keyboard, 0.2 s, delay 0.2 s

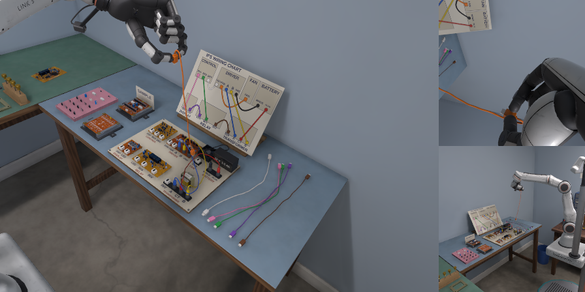R -65 359 710, 64 55 -54, 65 -2 76, 0, tips 26 52 154, 26 81 156, 9 64 89, -14 61 79, -31 60 72. Base. Camera 1719, 7 66 74, 99 -11 0

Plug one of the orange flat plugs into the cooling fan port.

> a21 f25 s28 i2 e1 j3 thumb 0 1 0 index 0 -2 -1
